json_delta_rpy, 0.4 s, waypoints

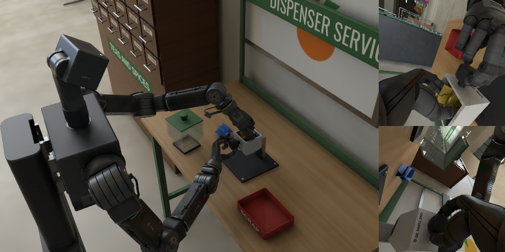R 577 60 899, 100 8 0, -7 91 41, 34, tips 13 15 104, 20 62 105, 6 62 105, -8 34 52, -17 33 47. L 645 65 924, 48 4 -88, -8 100 0, 33, tips 13 -17 104, 20 -62 105, 6 -62 105, -8 -34 56, -18 -33 50. Base. Camera 1 -973 1945, 29 73 -62, 91 -42 -7

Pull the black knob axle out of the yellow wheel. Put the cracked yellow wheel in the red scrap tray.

{"right": {"position": {"x": -36.6, "y": -2.4, "z": -0.2}, "grip": 0.23, "thumb": {"thumb_x": 2.0, "thumb_y": 29.1, "thumb_z": -8.9}, "index": {"index_x": -2.1, "index_y": -14.9, "index_z": -3.9}, "middle": {"middle_x": -1.1, "middle_y": -14.9, "middle_z": -4.9}, "ring": {"ring_x": 0.0, "ring_y": 0.0, "ring_z": -2.6}, "little": {"little_x": -0.3, "little_y": 0.0, "little_z": -3.1}}, "left": {"position": {"x": 0.2, "y": 0.2, "z": -1.1}, "grip": 0.11, "thumb": {"thumb_x": 1.1, "thumb_y": -20.8, "thumb_z": -5.0}, "index": {"index_x": -1.0, "index_y": 11.1, "index_z": -2.0}, "middle": {"middle_x": -1.0, "middle_y": 10.4, "middle_z": -3.0}, "ring": {"ring_x": 0.0, "ring_y": 0.0, "ring_z": -2.0}, "little": {"little_x": 1.0, "little_y": 0.0, "little_z": -2.0}}, "base": {"forward": -0.1, "left": 0.1, "turn_left": 0.0}}
